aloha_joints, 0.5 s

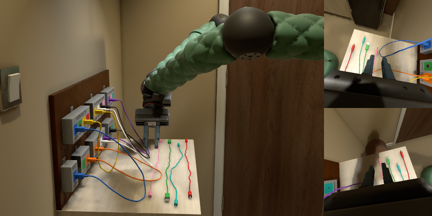R joints 103 34 -124 93 -100 95 -30, 833 -310 951, -3 -60 -80, -100 4 0, 22. L joints 97 23 -115 88 80 -101 154, 838 148 951, 0 60 -80, 100 -1 0, 22. Torso joints 716. Base. Camera 759 1258 1300, 4 -98 -20, -100 -4 0
[1.685, 0.400, -2.002, 1.544, 1.400, -1.769, 2.694, 0.20, 1.794, 0.596, -2.165, 1.625, -1.748, 1.650, -0.522, 0.20, 0.716, 0.000, 0.000, 0.000]

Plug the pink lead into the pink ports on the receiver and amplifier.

[1.642, 0.431, -2.030, 1.541, 1.348, -1.719, 2.689, 0.20, 1.747, 0.623, -2.191, 1.606, -1.798, 1.594, -0.529, 0.20, 0.716, 0.000, 0.000, 0.000]
